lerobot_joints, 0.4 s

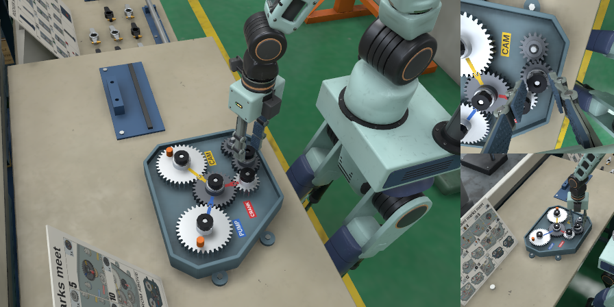R joints -12 9 -19 146 6 26 -127, 298 -32 101, 0 -1 -100, -91 -42 0, 40. Torso joints 405. Base. Camera 605 551 828, -27 -60 -75, -94 34 7
{"j1.pos": -12.3, "j2.pos": 8.9, "j3.pos": -19.4, "j4.pos": 145.6, "j5.pos": 5.8, "j6.pos": 26.2, "j7.pos": -126.8, "grip.pos": 29, "t1.pos": 404.9, "forward.pos": 0.0, "left.pos": 0.0, "turn_left.pos": 0.0}

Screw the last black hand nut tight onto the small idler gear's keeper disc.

{"j1.pos": -12.3, "j2.pos": 8.9, "j3.pos": -19.4, "j4.pos": 145.6, "j5.pos": 5.8, "j6.pos": 26.2, "j7.pos": -126.8, "grip.pos": 13, "t1.pos": 404.9, "forward.pos": 0.0, "left.pos": 0.0, "turn_left.pos": 0.0}
